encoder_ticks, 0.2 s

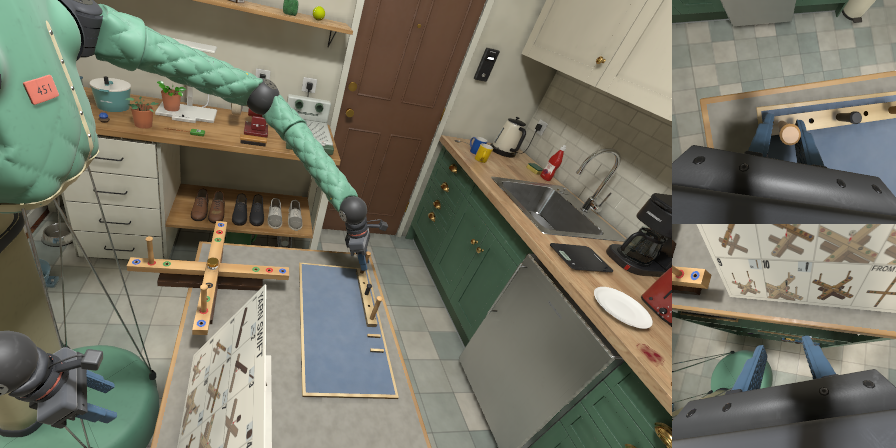R joints -49 37 22 141 -135 61 -10, 364 -416 136, 48 22 -85, 42 -91 0, 50. L joints 70 31 -98 76 -121 48 41, 947 136 66, 41 -13 -90, -29 -96 0, 29. Torso joints 928. Camera 613 -803 872, 17 81 -57, 98 -6 21
1487,2467,2297,3655,512,2745,1938,50,2845,2397,935,2910,671,2592,2519,29,928

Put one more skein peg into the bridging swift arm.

1488,2468,2296,3654,512,2745,1938,50,2845,2396,935,2909,669,2596,2526,0,928
